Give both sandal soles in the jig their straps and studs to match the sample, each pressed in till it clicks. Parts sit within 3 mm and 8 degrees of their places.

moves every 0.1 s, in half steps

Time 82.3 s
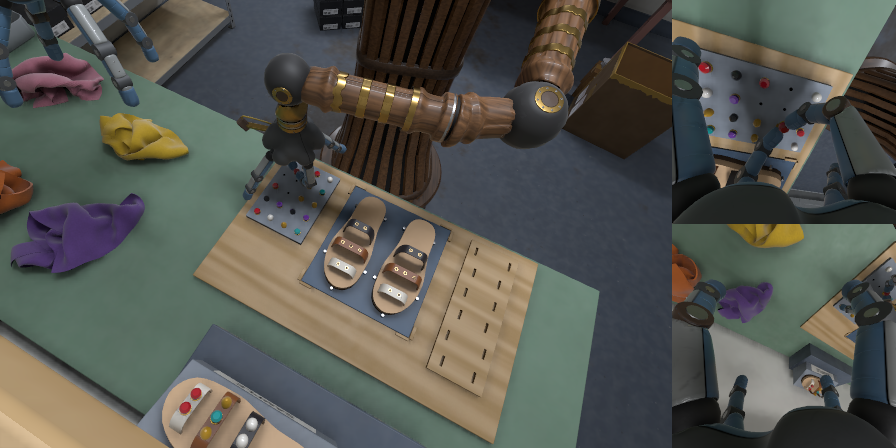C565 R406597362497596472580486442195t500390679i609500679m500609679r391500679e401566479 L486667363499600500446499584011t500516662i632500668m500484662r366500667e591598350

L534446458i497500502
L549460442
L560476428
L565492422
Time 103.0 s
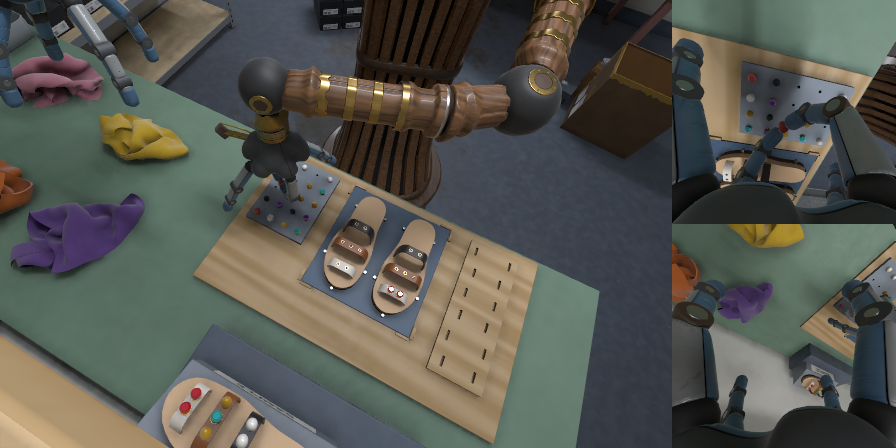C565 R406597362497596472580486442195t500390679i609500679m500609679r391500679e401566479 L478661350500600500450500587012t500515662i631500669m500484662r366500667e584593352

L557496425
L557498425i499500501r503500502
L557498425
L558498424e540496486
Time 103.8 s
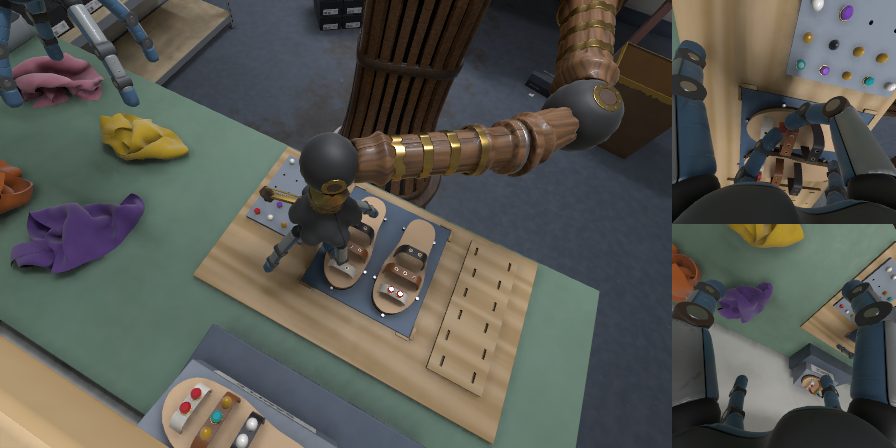C565 R406597362497596472580486442195t500390679i609500679m500609679r391500679e401566479 L503661316500600500450499587012t500515662i629500670m500484662r371500670e604592344

L549498439
L535500456
L521500473
L512500489
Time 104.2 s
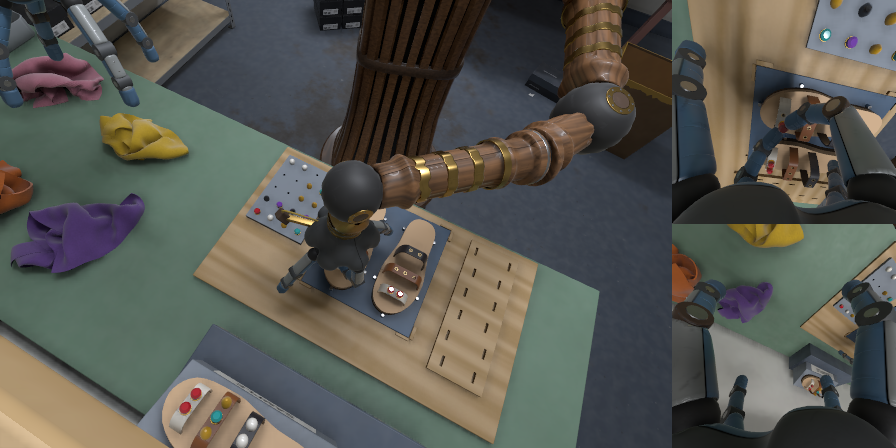C565 R406597362497596472580486442195t500390679i609500679m500609679r391500679e401566479 L511661305500600501450499587012t500515662i629500670m500484662r371500670e609592343

L507502498e493494499
L504504501
L502502501
hold
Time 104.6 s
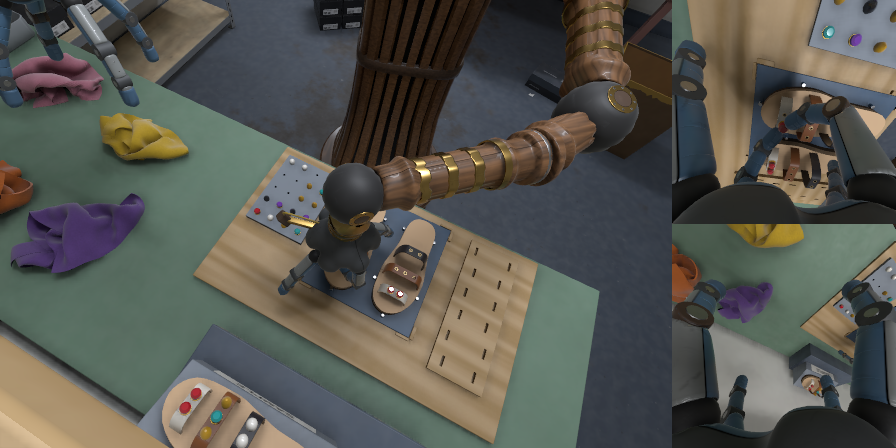C565 R406597362497596472580486442195t500390679i609500679m500609679r391500679e401566479 L511662304500600500450500587012t500515662i629500670m500484662r371500670e609591343

hold
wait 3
L503502502
L503506502
L503508502
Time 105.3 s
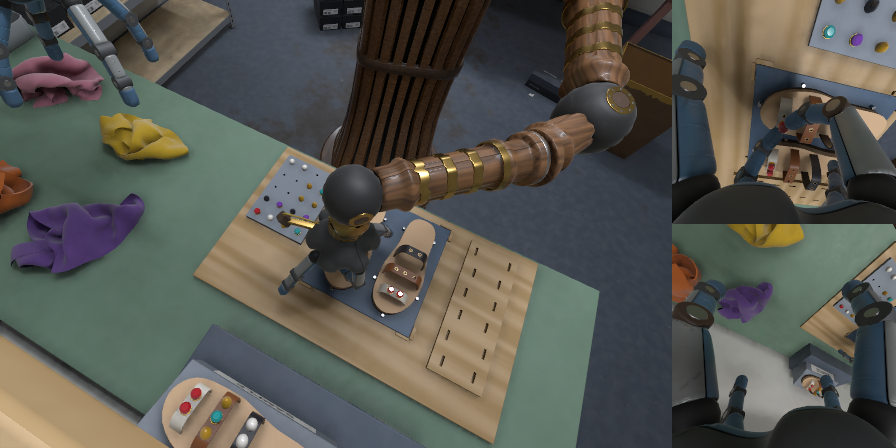C565 R406597362497596472580486442195t500390679i609500679m500609679r391500679e401566479 L511663304500600500450500587012t500515662i629500670m500484662r371500670e609592343

L503508502
L503510502
L503510502
L503508502
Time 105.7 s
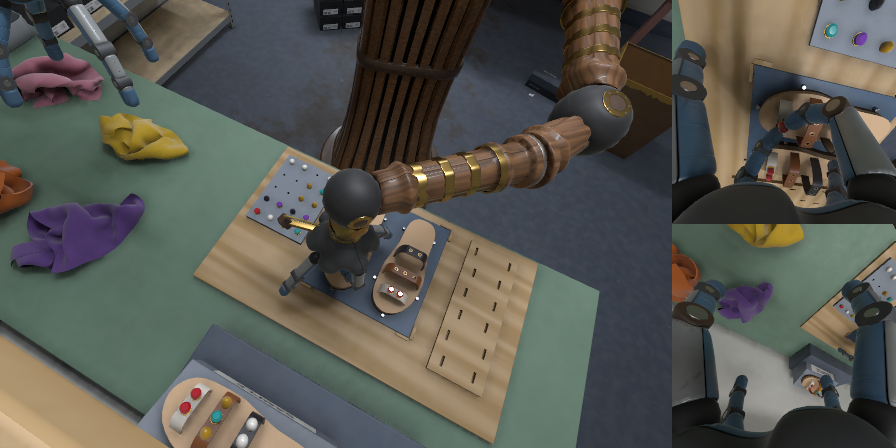C565 R406597362497596472580486442195t500390679i609500679m500609679r391500679e401566479 L511666305500600500450500587012t500515662i629500670m500484662r371500670e609593343

L503508502
L502508504
L502506501
L502506501
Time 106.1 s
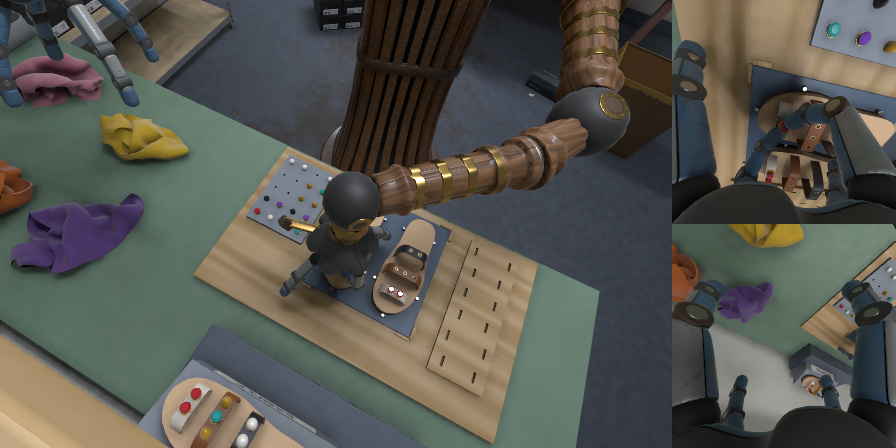C565 R406597362497596472580486442195t500390679i609500679m500609679r391500679e401566479 L511667305500600500450500587012t500515662i629500670m500484662r371500670e609594343

L502506501
L503506502
L503506502
hold
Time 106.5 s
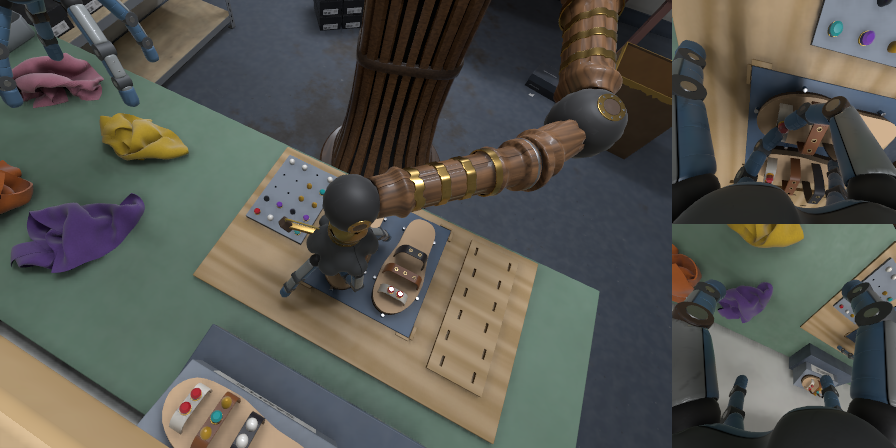C565 R406597362497596472580486442195t500390679i609500679m500609679r391500679e401566479 L512669305500600500450500587011t500515662i629500670m500484661r371500670e609595343

hold
Lt500499500
L502498501m500501500
Lt500501500m500499500
L502496501t500502500m500498500
L503490502
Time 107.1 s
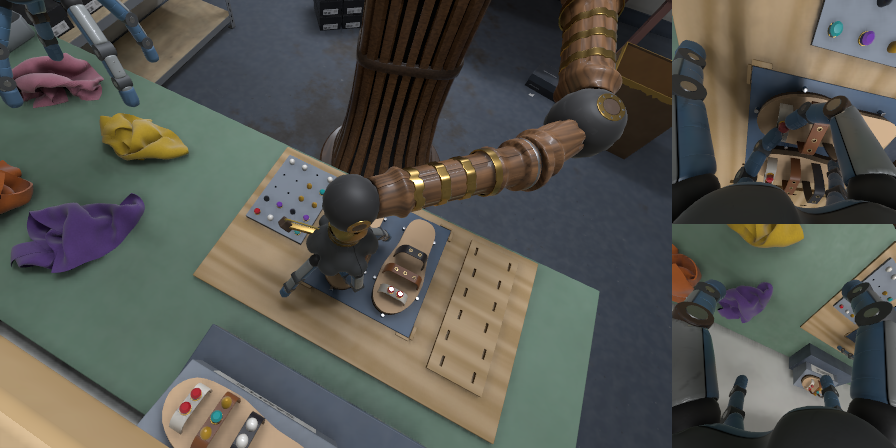C565 R406597362497596472580486442195t500390679i609500679m500609679r391500679e401566479 L511669305500600500450500587014t500517662i629500670m500483662r371500670e609595343

L503484502t500500499m500500499
L502476501t500503500i505500496m500498500r494500496
L502470501i511500492m500497501r489500492
L502476504500504500500t500503501i513500491r487500490
